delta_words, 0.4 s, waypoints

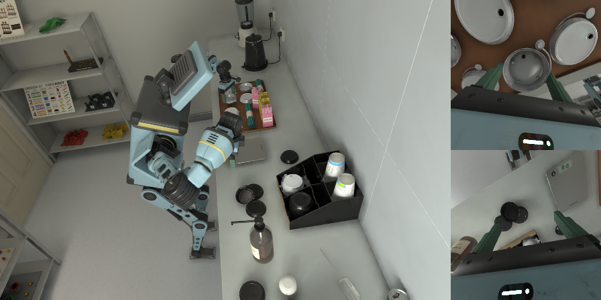R -93 914 916, -4 98 18, 18 -17 97, 110. L -142 1110 1632, 1 100 -4, -57 -3 -82, 88. Base. Camera 1165, -10 69 72, 99 15 0

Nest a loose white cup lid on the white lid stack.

R right 15 up 8 away 43 tipaway 19 cw 19 tipleft 10 L right 38 up 56 near 73 tipnear 9 cw 24 tipright 5 close 1
